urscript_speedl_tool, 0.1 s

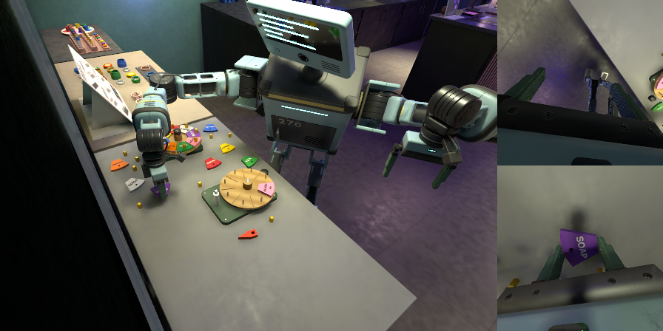R -273 707 678, 0 100 0, 43 0 -90, 55. L 446 475 524, 0 100 0, -95 0 32, 110. Base. Camera 740, 3 65 76, 100 -5 0

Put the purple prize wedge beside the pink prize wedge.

speedl(in_tool([0.177, 0.033, -0.053, -0.01, 0.04, 0.69]), a=5) # right
rq_move(152) # right
speedl(in_tool([0.000, 0.000, 0.000, 0.00, 0.00, 0.00]), a=5) # left
rq_move(0) # left
set_base([0.000, 0.000, 0.00])
